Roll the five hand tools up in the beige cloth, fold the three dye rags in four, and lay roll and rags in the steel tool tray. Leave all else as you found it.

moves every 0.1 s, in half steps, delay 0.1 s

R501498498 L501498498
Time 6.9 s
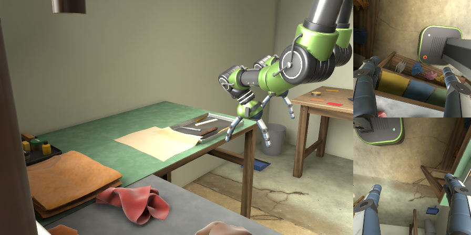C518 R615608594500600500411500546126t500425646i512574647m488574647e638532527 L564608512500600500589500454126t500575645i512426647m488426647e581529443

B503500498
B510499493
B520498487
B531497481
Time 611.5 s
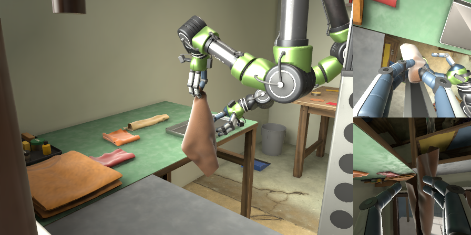C518 R537606538428550452555500417044t500469646i512530647m488530647e659532540 L517565519492599511556495582000t500507644i512498646m488497646e572540444

hold
hold
hold
hold
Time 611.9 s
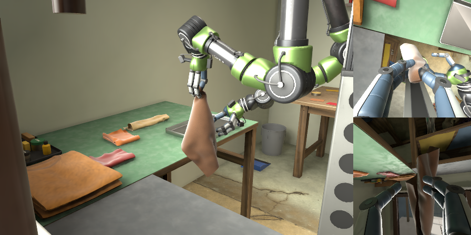C518 R537606538428550452555500417044t500469646i512530647m488530647e659532540 L517565519492599511556495582000t500507644i512498646m488497646e572540444

hold
hold
hold
hold
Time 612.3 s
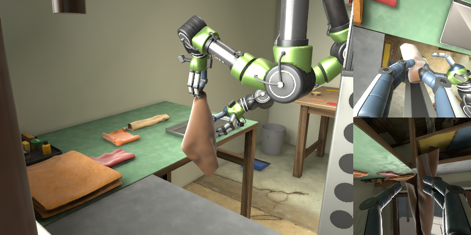C518 R537606538428550452555500417044t500469646i512530647m488530647e659532540 L517565519492599511556495582000t500507644i512498646m488497646e572540444

hold
hold
hold
hold
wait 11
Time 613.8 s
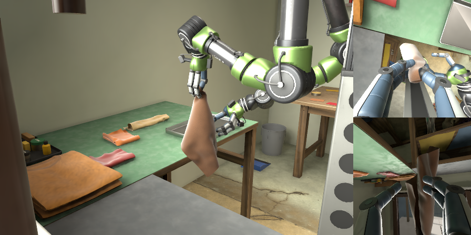C518 R537606538428550452555500417044t500469646i512530647m488530647e659532540 L517565519492599511556495582000t500507644i512498646m488497646e572540444

hold
hold
hold
hold
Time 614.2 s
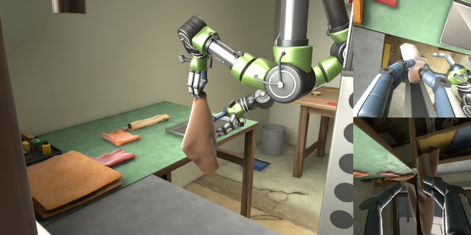C518 R537606538428550452555500417044t500469646i512530647m488530647e659532540 L517565519492599511556495582000t500507644i512498646m488497646e572540444

hold
hold
hold
hold
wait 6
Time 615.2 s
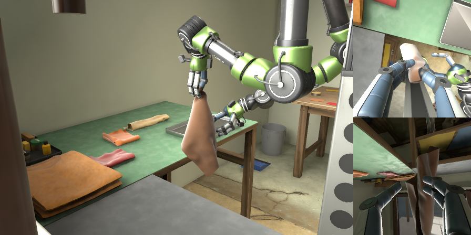C518 R537606538428550452555500417044t500469646i512530647m488530647e659532540 L517565519492599511556495582000t500507644i512498646m488497646e572540444

hold
hold
hold
hold
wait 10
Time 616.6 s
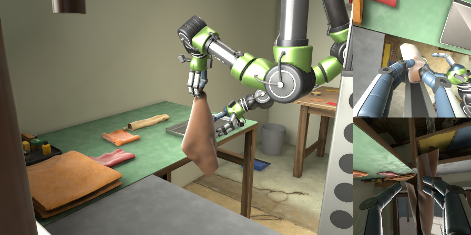C518 R537606538428550452555500417044t500469646i512530647m488530647e659532540 L517565519492599511556495582000t500507644i512498646m488497646e572540444

hold
hold
hold
hold
hold
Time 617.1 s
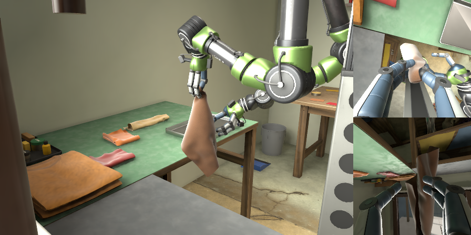C518 R537606538428550452555500417044t500469646i512530647m488530647e659532540 L517565519492599511556495582000t500507644i512498646m488497646e572540444

hold
R498498499t500503500i500496500m500496500
R494498498t500505500i500494500m500494500
R487494498t500505500i500494500
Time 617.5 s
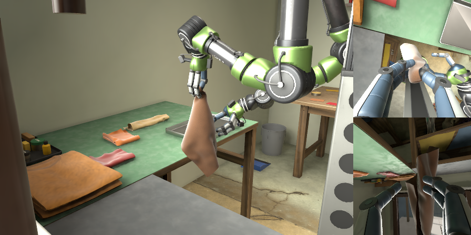C518 R537606538428550452555500417043t500470646i512530647m488529647e659532540 L517565519492599511556495582000t500507644i512498646m488497646e572540444

R481494496t500501499i500498499m500498499
R475492495500502500500t500505499i500495499m500495499
R473492494t500503500i500498500m500498500e484508513 Le499498502
R474492492500504500500t500505499i500496499m500496499
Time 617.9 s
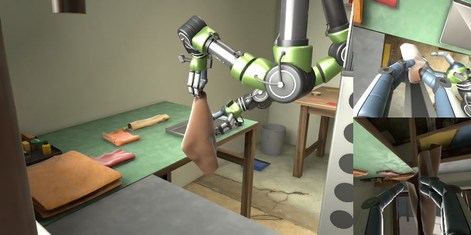C518 R534605538428549452556500417033t500474645i512524647m488524646e657533541 L517565519492599511556495582000t500507644i512498646m488497646e572540444

R475496490t500509497i500492498m500492498
R475492487t500499500i500501500m500501500
R475496483i500503501m500503501
R476498481t500495502i500504501
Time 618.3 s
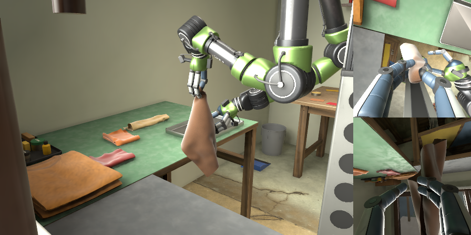C518 R529604536427549453554500416020t500481643i512518645m488518645e655534543 L517565519492599511556495582000t500507644i512498646m488497646e572540444

R476498481499502502500
R476498481
R478498482
R479500481
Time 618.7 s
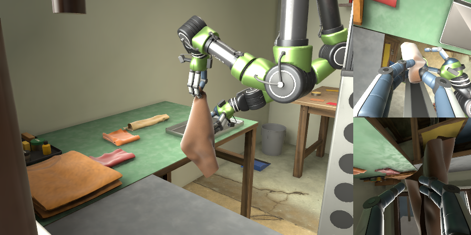C518 R525604533426549453554500416029t500476645i512522646m488522647e651535546 L517565519492599511556495582000t500507645i512498646m488497646e572540444

R480498484
R483498486
R490498490500502500500
R495500494
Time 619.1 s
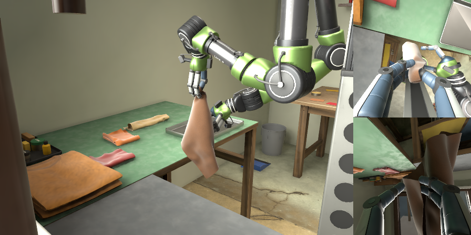C518 R522604531426549453553500415029t500476645i512522646m488523647e648536547 L517565519492599511556495582000t500507645i512498646m488497646e572540444

hold
hold
hold
hold
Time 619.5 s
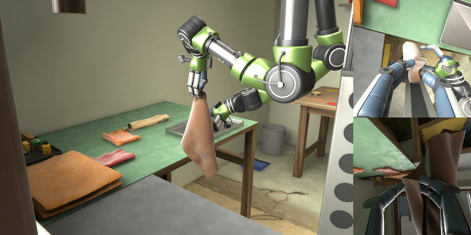C518 R521604530426549454553500415029t500476645i512522646m488523647e647536548 L517565519492599511556495582000t500507645i512498646m488497646e572540444

hold
hold
hold
hold
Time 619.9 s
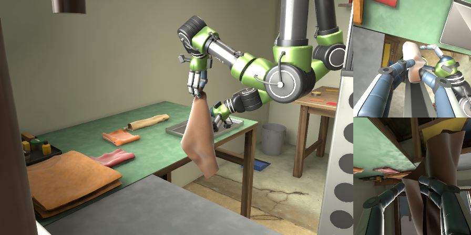C518 R521604530426549454553500415029t500476645i512522646m488523647e647536548 L517565519492599511556495582000t500507645i512498646m488497646e572540444

hold
hold
hold
hold
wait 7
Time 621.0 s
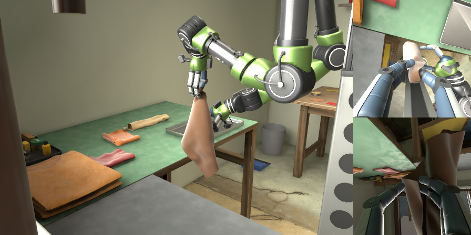C518 R521604530426549454553500415029t500476645i512522646m488523647e647536548 L517565519492599511556495582000t500507645i512498646m488497646e572540444

hold
hold
hold
hold
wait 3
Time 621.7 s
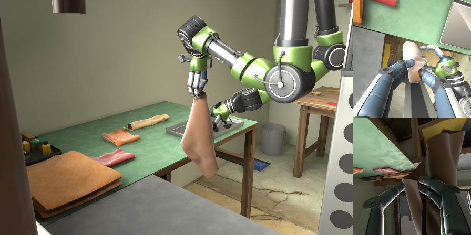C518 R521604530426549454553500415029t500476645i512522646m488523647e647536548 L517565519492599511556495582000t500507645i512498646m488497646e572540444

hold
hold
hold
hold
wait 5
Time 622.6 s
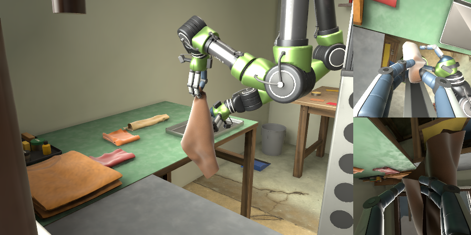C518 R521604530426549454553500415029t500476645i512522646m488523647e647536548 L517565519492599511556495582000t500507645i512498646m488497646e572540444

hold
hold
hold
hold
hold
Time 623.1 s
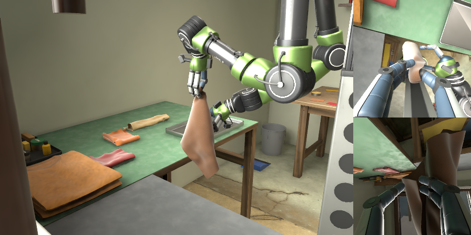C518 R521604530426549454553500415029t500476645i512522646m488523647e647536548 L517565519492599511556495582000t500507645i512498646m488497646e572540444

hold
hold
hold
hold
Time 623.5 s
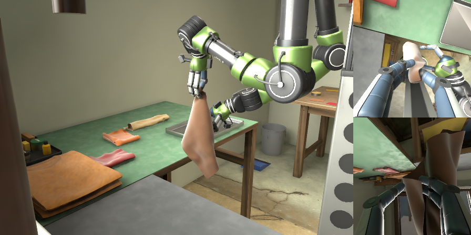C518 R521604530426549454553500415029t500476645i512522646m488523647e647536548 L517565519492599511556495582000t500507645i512498646m488497646e572540444

hold
hold
hold
hold
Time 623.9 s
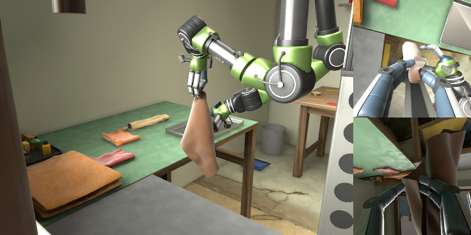C518 R521604530426549454553500415029t500476645i512522646m488523647e647536548 L517565519492599511556495582000t500507645i512498646m488497646e572540444

hold
hold
hold
hold
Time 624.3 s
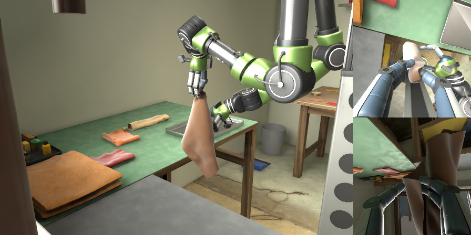C518 R521604530426549454553500415029t500476645i512522646m488523647e647536548 L517565519492599511556495582000t500507645i512498646m488497646e572540444

hold
hold
hold
hold
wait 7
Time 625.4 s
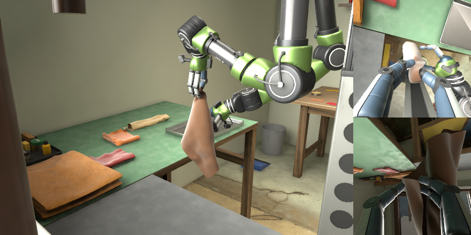C518 R521604530426549454553500415029t500476645i512522646m488523647e647536548 L517565519492599511556495582000t500507645i512498646m488497646e572540444

hold
hold
Rt500505500i500495500m500495500
R501498498
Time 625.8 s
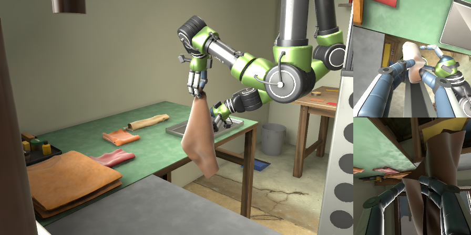C518 R521604530426549454553500415029t500476645i512522646m488522647e647536548 L517565519492599511556495582000t500507645i512498646m488497646e572540444

Rt500505500i500495500m500495500
Rt500505500i500495500m500495500
Rt500505500i500495500m500495500
Rt500505500i500495500m500495500
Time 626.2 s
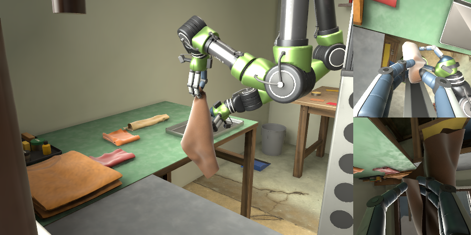C518 R521604530426549454553500415016t500483645i512516647m488516647e647536548 L517565519492599511556495582000t500507645i512498646m488497646e572540444

Rt500505500i500495500m500495500
Rt500505500i500495500m500495500
Rt500505500i500495500m500495500
Rt500505500i500495500m500495500
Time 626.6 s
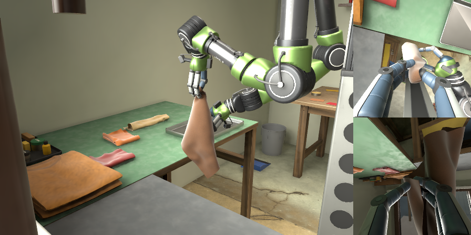C518 R521604530426549454553500415004t500489645i512510647m488511647e647536548 L517565519492599511556495582000t500507645i512498646m488497646e572540444

Rt500505500i500495500m500494500
Rt500505500i500495500m500494500
Rt500505500i500494500m500494500
Rt500506499i500493499m500494499
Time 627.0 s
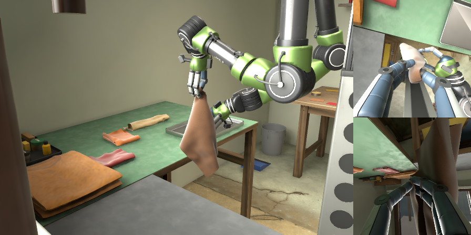C518 R521604530426549454553500415000t500493646i512507648m488506648e647536548 L517565519492599511556495582000t500507645i512498646m488497646e572540444

Rt500509496i500492497m500492497
Rt500516492i500487494m500486494
Rt500521488i500483491m500483491
hold
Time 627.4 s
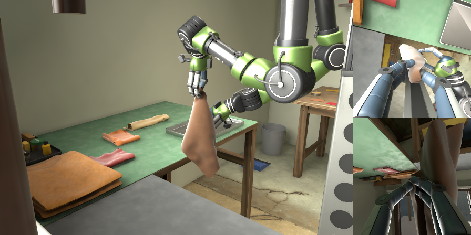C518 R521604530426549454553500415000t500494646i512505648m488505648e647536548 L517565519492599511556495582000t500507645i512498646m488497646e572540444

Rt500520489
R503498499
R501496498t500519490
hold
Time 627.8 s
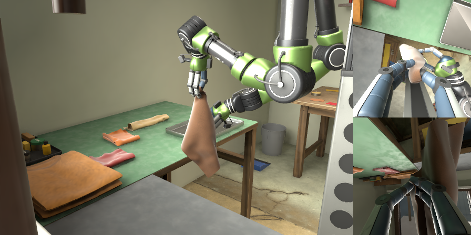C518 R521604530426549454553500415000t500494646i512504647m488504648e647536548 L517565519492599511556495582000t500507645i512498646m488497646e572540444

hold
hold
R501496498
hold
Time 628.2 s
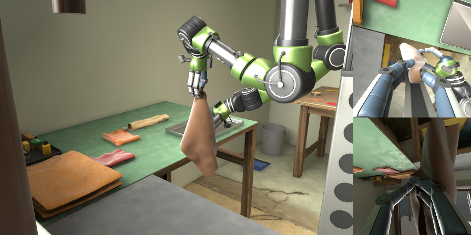C518 R521603530426549454553500415000t500494646i512504647m488504648e648536548 L517565519492599511556495582000t500507645i512498646m488497646e572540444

hold
hold
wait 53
R503498499503500499500 L499500497499504502500
R504496501506500499500 L499500497499508504500
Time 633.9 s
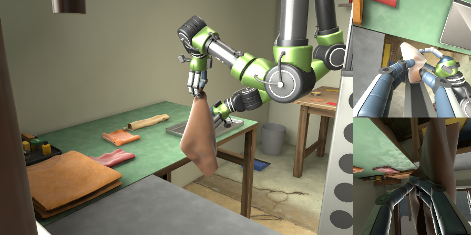C518 R521603530426549454553500415000t500494646i512504647m488504648e648536548 L517565519492599511556495582000t500507645i512498646m488497646e572540444

R506494502508502498500 L497502493500514507500
R507492505512502496500 L496502492500520510500
R508492503515504496500 L492504490498526513500
R509490504518504495500 L492504490499530516500
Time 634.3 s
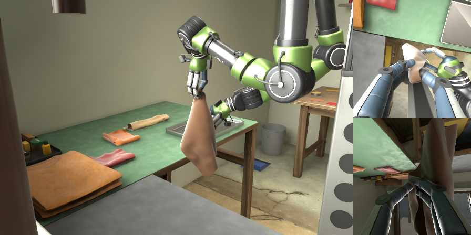C518 R521602530426551457552503415000t500494646i512504647m488504648e649536549 L517565518489599512562497578000t500507644i512498646m488497646e572540444

R509490504519504494500 L492504490499532516500
R509490504519504494500 L494504488499532516500
R508488506519504494500 L492506487499530516500
R509490504519504494500 L492506487499530516500
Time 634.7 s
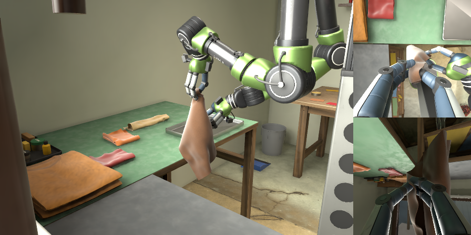C518 R523601532427558464550510414000t500494646i512504647m488505648e650536551 L515566517483598514575504566000t500507644i512498646m488496646e572540444

R508488506521504495500 L492506490499530516500
R508490503519504494500 L492506490499532516500
R508488503519504494500 L492506490499532516500
R508488503519504494500 L492506490499532516500
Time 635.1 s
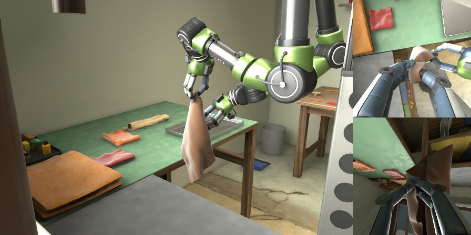C518 R524600533428564472549518415000t500494646i512504647m488505648e650535553 L513567515476596517584512552000t500507644i512498646m488496646e573540443

R509488501519504494500 L494506491499530516500
R509488501518504495500 L494508491499530516500
R509486501518504495500 L494508491499532516500
R508488503521504495500 L492508490499532516500
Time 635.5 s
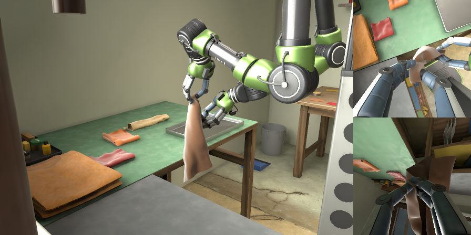C518 R525598533430569481548525416000t500494646i512504647m488505648e649535556 L512569514471593521591520536000t500507644i512499646m488496646e574540442

R508486503521504495500 L492508490499532516500
R506486502519504494500 L492508490499530516500
R506486502519504494500 L494508491499530516500
R506488502519504494500 L494508491498530518500
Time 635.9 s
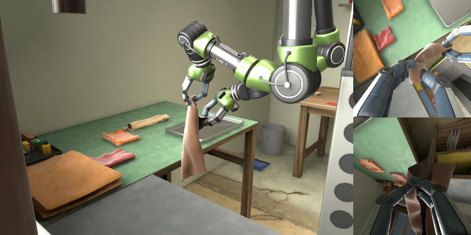C518 R526596534432573490547533418000t500495646i512504647m488505648e648535558 L510570513467591526594529519000t500507644i512499646m488496646e575540442

R506488502519504494500 L494508491498532518500
R506486502518504495500 L494508491499532516500
R506486502518504495500 L494508491499532516500
R507486500521504495500 L494510491499530516500
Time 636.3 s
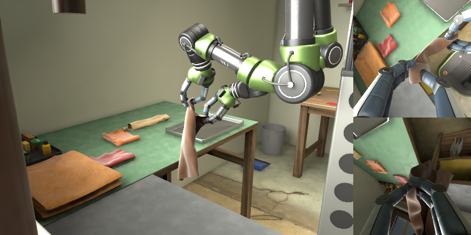C518 R527594535435576500546540421000t500495646i512504647m488505648e646536559 L509571511463588532593538502000t500507644i512499646m488496646e577540440

R506486499521504495500 L494510491499530516500
R506486499519504494500 L494510491499530516500
R504486501519504494500 L493510493499532516500
R504486501519504494500 L495510494499532516500
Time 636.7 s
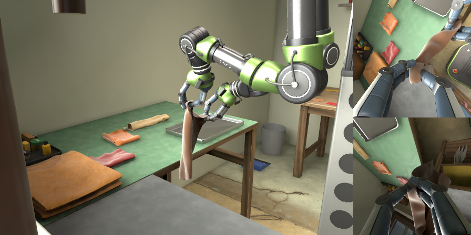C518 R528592535437577510546547424000t500495646i512504647m488505648e643537559 L507573510462584538588546486000t500507644i512499646m488496646e578539439

R506486499519504494500 L495510494500530517500
R506486499519504494500 L494510491500530517500
R506486499519504494500 L494510491498530518500
R506486499519504494500 L496510492498532518500
